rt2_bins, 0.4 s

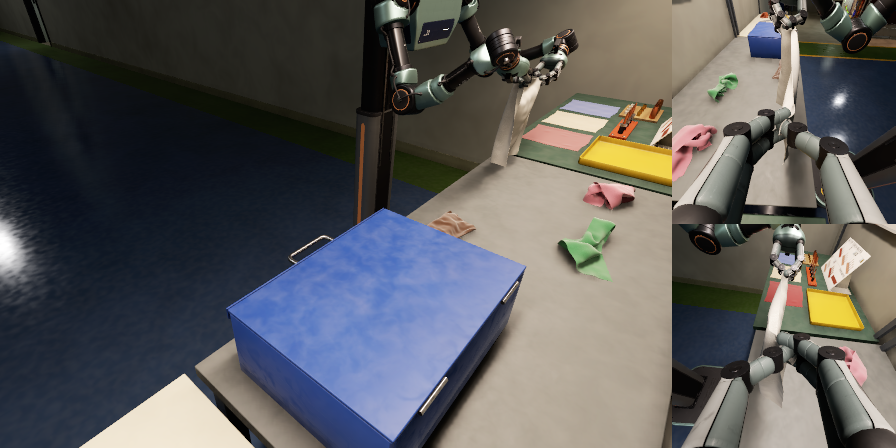R 480 -79 1177, 2 86 -51, 98 8 17, 0, tips 0 3 141, 12 0 146, -12 4 148. L 477 166 1141, 2 -90 -44, -100 -2 -1, 0, tips 0 0 143, 12 -1 147, -12 -1 147. Base. Camera 896 -1427 1458, -56 63 -54, 75 66 0

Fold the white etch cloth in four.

0 126 131 118 128 159 115 255 128 128 128 128 128 128 128 128 128 128 133 144 148 128 125 255 128 128 128 128 128 128 128 128 128 128 128 128
